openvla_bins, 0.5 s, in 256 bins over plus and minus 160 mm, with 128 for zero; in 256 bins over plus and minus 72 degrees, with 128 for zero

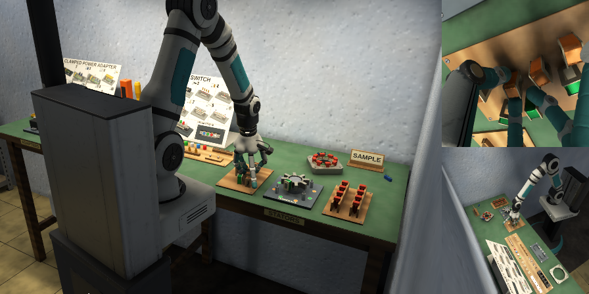R 104 79 1332, 8 85 52, -97 -6 24, 27, tips 0 -21 147, 109 -35 133, 13 18 147, -12 17 147, -108 -35 133. Base. Camera 644, 0 -92 -40

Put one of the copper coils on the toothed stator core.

128 128 128 128 128 128 4 128 135 125 126 129 130 125 123 125 132 123 125 130 128 130 128 128 128
